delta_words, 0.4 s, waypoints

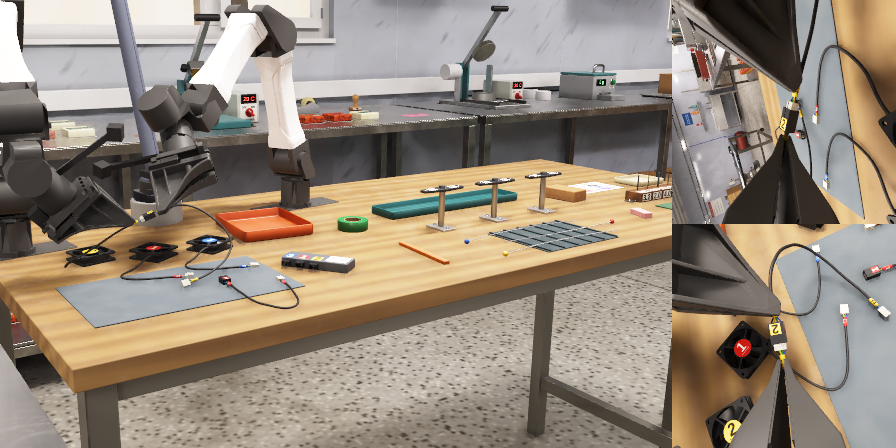R -323 286 1194, 59 73 34, 40 10 -91, 3. L -275 275 1220, 25 47 -85, 13 85 51, 3. Camera 369, 0 24 97, 100 -1 0

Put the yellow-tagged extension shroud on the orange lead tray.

R up 1 tipaway 2 ccw 1 tipleft 3 close 3 L left 1 away 1 tipaway 0 close 3
